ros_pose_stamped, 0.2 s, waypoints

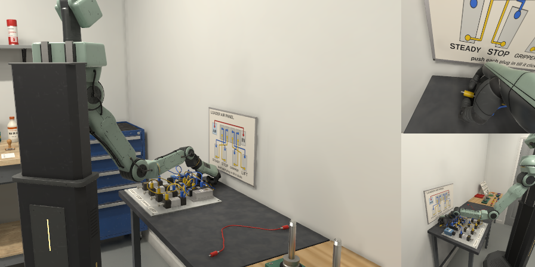R 754 -313 -9, 40 12 -91, 37 -93 4, 16, tips 23 30 128, 23 79 131, 8 52 88, -13 48 79. Base. Camera -1187 -768 651, 95 24 -19, 25 -97 0
pose: {position: {x: 0.7541, y: -0.3127, z: -0.0090}, orientation: {x: -0.959, y: -0.188, z: -0.211, w: 0.019}}
gripper: {position: 0.0165}
thumb: {thumb_x: 0.0226, thumb_y: 0.0301, thumb_z: 0.1283}
index: {index_x: 0.0231, index_y: 0.0790, index_z: 0.1307}
middle: {middle_x: 0.0081, middle_y: 0.0523, middle_z: 0.0881}
ring: {ring_x: -0.0133, ring_y: 0.0483, ring_z: 0.0788}
base: {forward: 0.0000, left: 0.0000, turn_left: 0.000}

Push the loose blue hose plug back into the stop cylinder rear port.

pose: {position: {x: 0.7534, y: -0.3120, z: -0.0092}, orientation: {x: -0.960, y: -0.186, z: -0.212, w: 0.008}}
gripper: {position: 0.0179}
thumb: {thumb_x: 0.0217, thumb_y: 0.0282, thumb_z: 0.1292}
index: {index_x: 0.0234, index_y: 0.0782, index_z: 0.1308}
middle: {middle_x: 0.0081, middle_y: 0.0524, middle_z: 0.0886}
ring: {ring_x: -0.0133, ring_y: 0.0483, ring_z: 0.0798}
base: {forward: 0.0001, left: 0.0000, turn_left: 0.000}
